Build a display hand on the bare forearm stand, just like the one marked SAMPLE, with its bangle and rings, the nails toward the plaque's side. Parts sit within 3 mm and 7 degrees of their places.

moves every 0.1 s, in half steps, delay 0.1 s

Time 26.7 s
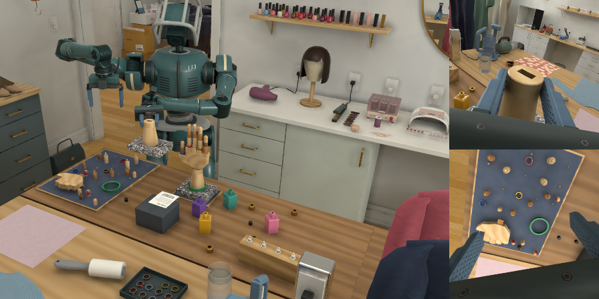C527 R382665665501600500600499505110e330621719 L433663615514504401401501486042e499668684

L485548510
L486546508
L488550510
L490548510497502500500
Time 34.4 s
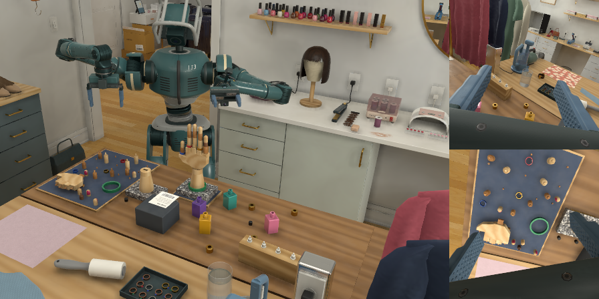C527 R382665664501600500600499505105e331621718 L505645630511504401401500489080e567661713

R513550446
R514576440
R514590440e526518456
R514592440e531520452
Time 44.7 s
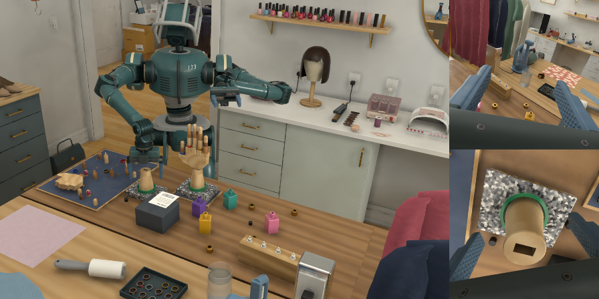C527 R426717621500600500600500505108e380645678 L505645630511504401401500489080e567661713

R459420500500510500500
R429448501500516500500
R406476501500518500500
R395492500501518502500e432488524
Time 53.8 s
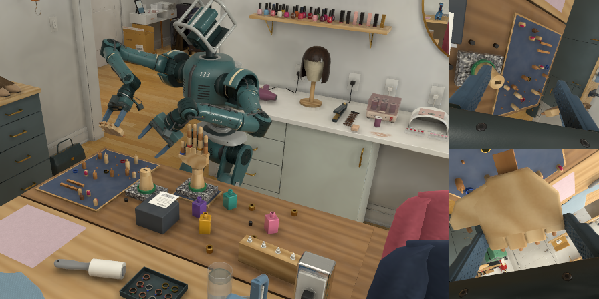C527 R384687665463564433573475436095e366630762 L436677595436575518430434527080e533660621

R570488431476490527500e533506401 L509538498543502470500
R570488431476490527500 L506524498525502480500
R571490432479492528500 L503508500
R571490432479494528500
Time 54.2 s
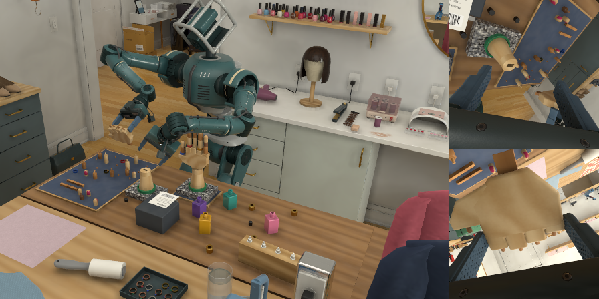C527 R400684647457540419583482447095e375633735 L437684595451577542419443511080e519659620

R571492432477494529500e576502403 L502500499500500500500
R571498432477496529500e607468401
R571500435480496529500e628460407
R566508442481498528500e629480421
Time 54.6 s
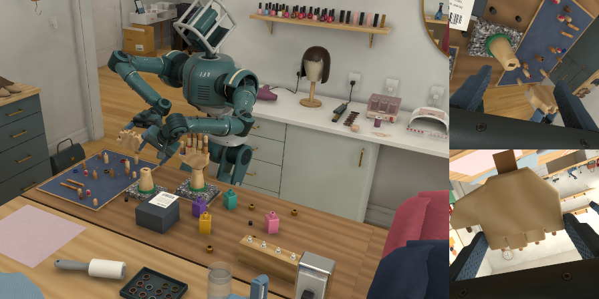C527 R414683633454519413587491451095e389632719 L437684595452577542419443511080e519659620

R555516450483500524500e612506438
R532524469490500516500e578514460
R510530490495500507500e541514480
R498520501
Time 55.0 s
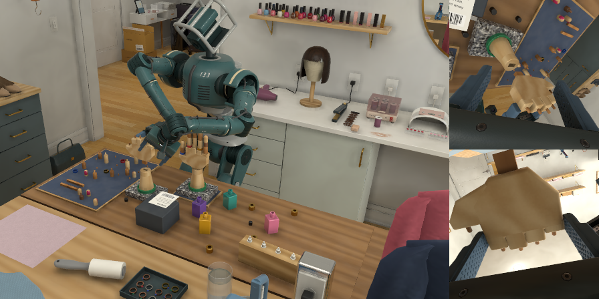C527 R426686622453500412588501453095e414632704 L437684595452577542419443511080e519659620

hold
R497500500
hold
L501500502501496502520
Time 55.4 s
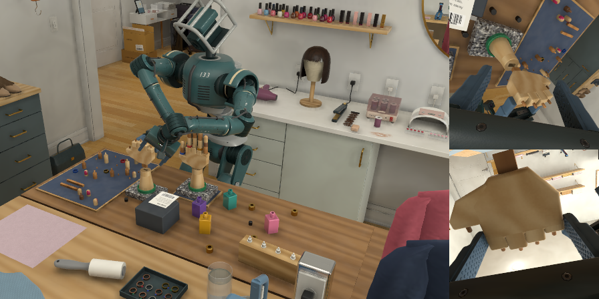C527 R426688622453500412588501453095e414632704 L437684595452577542419443511080e519659620

R501502502498500501500 L513498507508484507500
R503504500498498501500e512500496 L531500513515472516500
R504506499e512500496 L542522517523464522500
R504504499499498498500e510498497 L546544519527462524500e622542527
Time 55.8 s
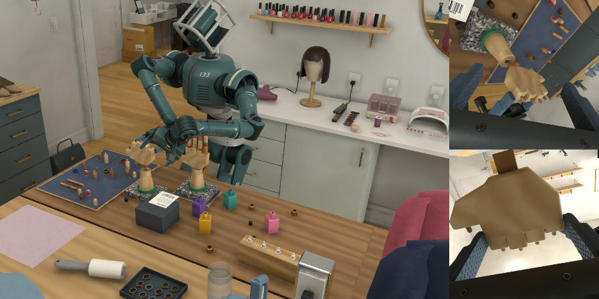C527 R426689622454499411589501454095e415632703 L443686597437567539425435489100e535665622

L543558519531462526500e618536538
L539560517533462528500
L533558512530468525500
L523552507526474520500
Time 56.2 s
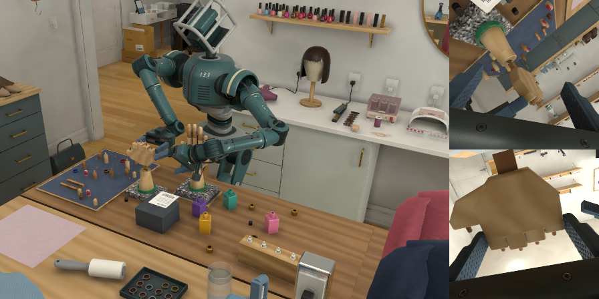C527 R426689622455499411589500455095e416632703 L451697600418547533443429458100e553671628

R500500500 L511532504517486512500
R500500500498500501500 L504512502
hold
L500500500500500500500
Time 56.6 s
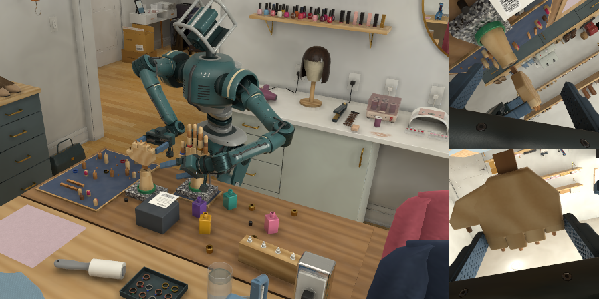C527 R426689622455498411589500455095e416632703 L453703601412538529452430446100e560674632

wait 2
R501502502
R501504502
R500506500501500502500
R500506500
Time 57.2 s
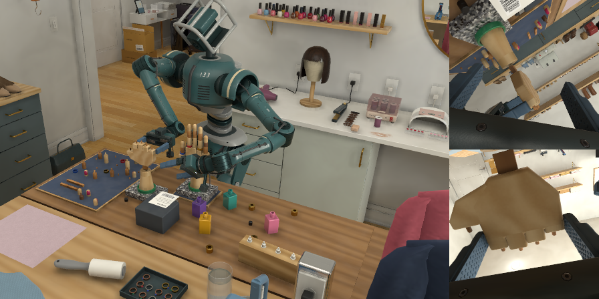C527 R427690622455499411589501455095e416633703 L453703601412538529452430446100e560674632

R500508500
R500508500
R500508500
R499510498
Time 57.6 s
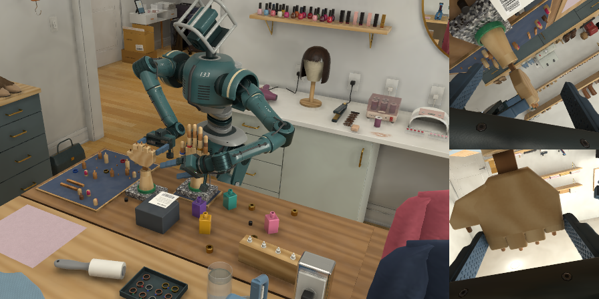C527 R427691622454498411589501454095e417634702 L453702601412538529452430446100e560674632

R499510498e506500498
hold
hold
hold
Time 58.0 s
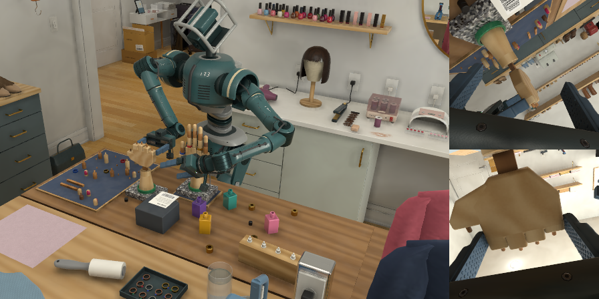C527 R427691622455497411589501454095e418634702 L453702601412537529452430446100e560674632

R499504498
R499500498
R499496498
R500494500
hold
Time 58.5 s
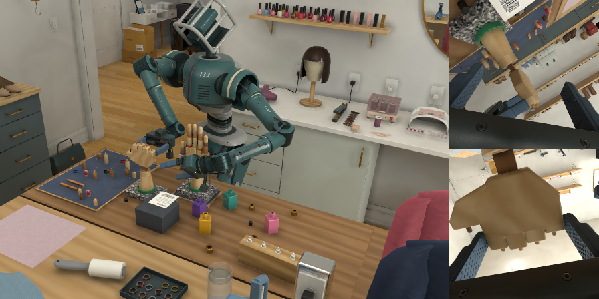C527 R426691622455499411589501455095e417632703 L453703601412538529452430446100e560674632

R500496500
hold
hold
R498500501
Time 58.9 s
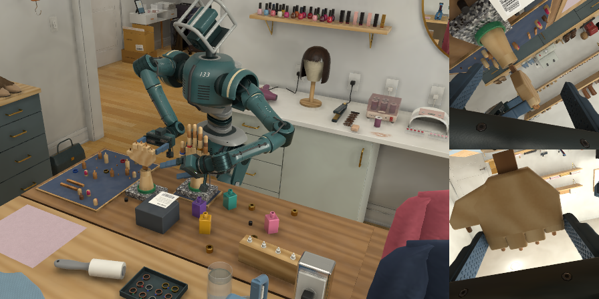C527 R426690622455499411589501455095e417632703 L453703601412538529452430446100e560674632

R498502501
R500504500
R500506500
R500506500
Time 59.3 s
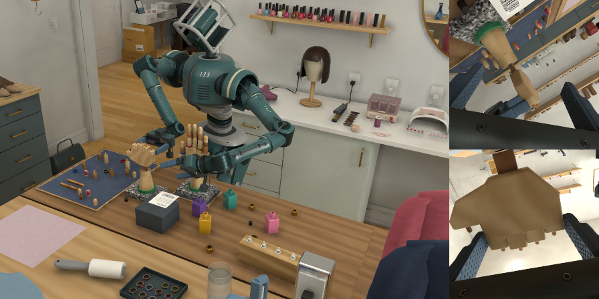C527 R426691622455499411589501455095e417632703 L453703601412538529452430446100e560674632

R500506500
R500508500
R500510500
hold
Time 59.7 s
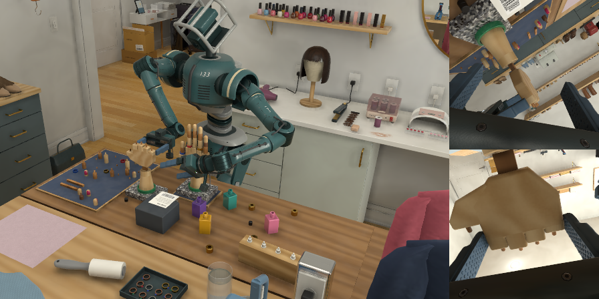C527 R426691623455497411589501454095e418633702 L453702601412538529452430446100e560674632

hold
R499506498
R499500498
R499496498
R500494500
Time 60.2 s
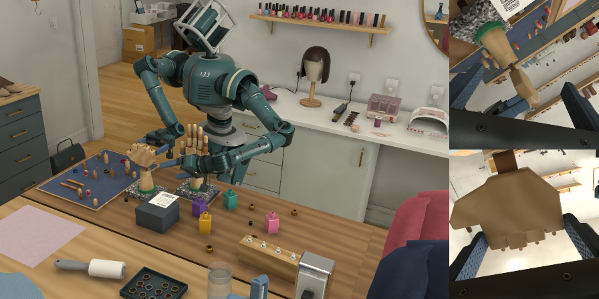C527 R426691622455498411589501455095e417633702 L453703601412538529452430446100e560674632

R500494500
hold
hold
hold
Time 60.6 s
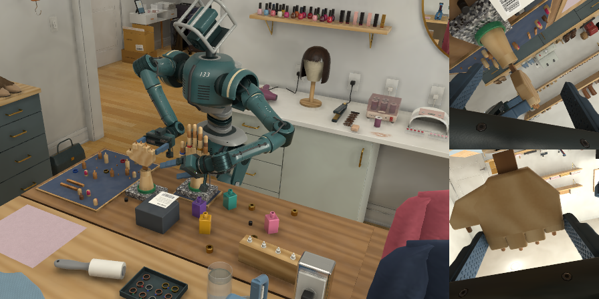C527 R426690622455499411589501455095e417632703 L453703601412538529452430446100e560674632

R500500500
R500502500500498500500
R500504500
R498506501
R498506501
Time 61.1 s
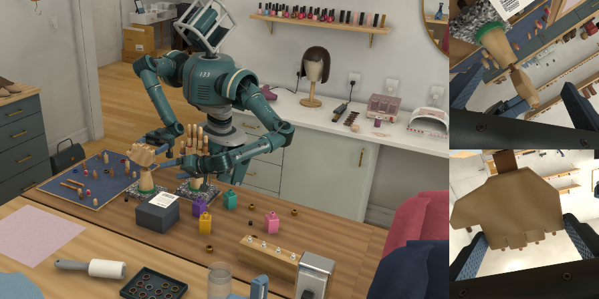C527 R426691622455499411589501455095e417633703 L453703601412538529452430446100e560674632

R500506500
R500508500
R499510498
R499512498
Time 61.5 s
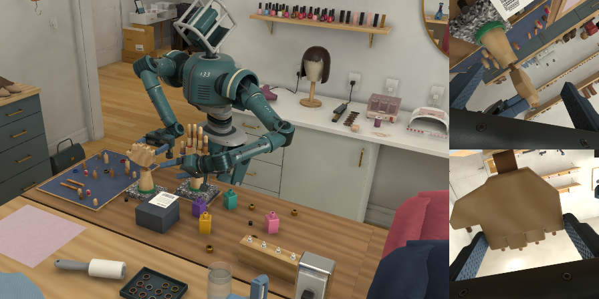C527 R426691622455498411589501455095e417633702 L453702601412538529452430446100e560674632

R499512498502500499500
hold
hold
R499506498
R499502498
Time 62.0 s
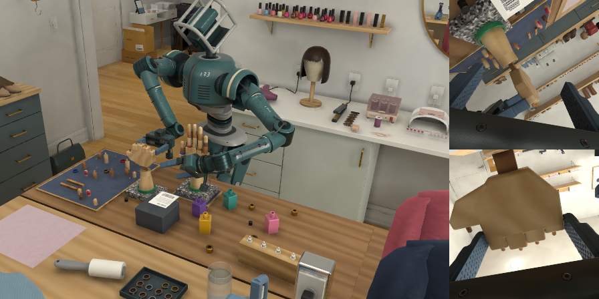C527 R426691622455497411589501455095e417633702 L453702601412538529452430446100e560674632

R499498498
R500494500
hold
hold
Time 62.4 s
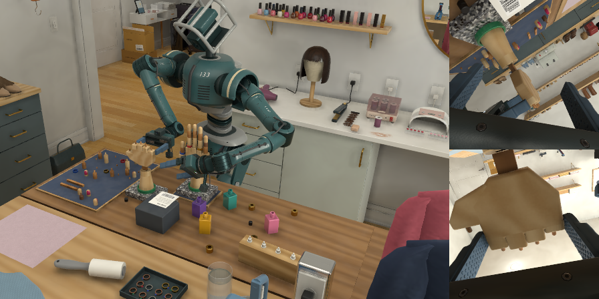C527 R426691622455499411589500455095e417632703 L453703601412538529452430446100e560674632

hold
R502500499
R503502497498500501500
R503504497
R502506499
